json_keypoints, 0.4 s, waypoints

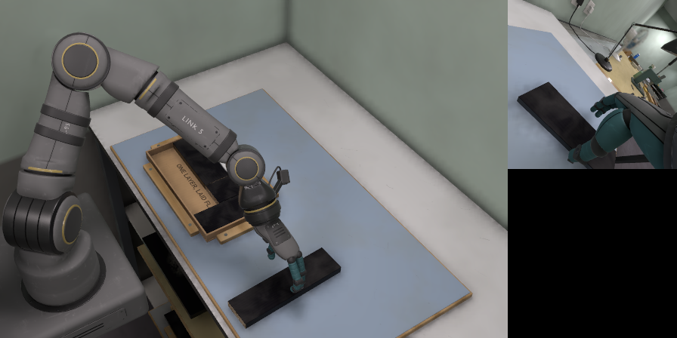R 408 -195 67, 0 1 -100, 5 -100 -1, 69, tips 13 -1 105, 18 80 105, 3 80 105. Base. Camera 4 -764 1007, 37 61 -70, 85 -52 -1
{"arm": {"points": [407.6, -195.4, 187.4, 405.5, -150.4, 67.7, 410.0, -238.8, 67.1], "thumb": [12.6, -1.3, 104.6], "index": [17.5, 80.1, 105.4], "middle": [2.9, 79.5, 105.3]}, "base": [0.0, 0.0, 0.000]}

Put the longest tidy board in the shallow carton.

{"arm": {"points": [407.5, -199.9, 154.1, 405.3, -156.4, 34.0, 409.7, -244.4, 34.3], "thumb": [12.7, -1.2, 104.7], "index": [17.5, 80.3, 105.3], "middle": [3.0, 79.7, 105.3]}}
